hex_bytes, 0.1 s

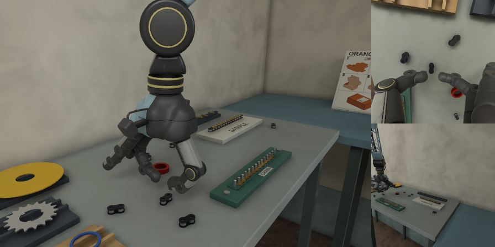R -42 259 453, -4 100 3, -81 -5 58, 22, tips 0 -24 158, 30 122 159, 0 21 160, -30 125 157. Camera 1159, 0 30 95, 100 0 0

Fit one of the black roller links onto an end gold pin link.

800800800800800800DAF800800800800800800800800800800800800
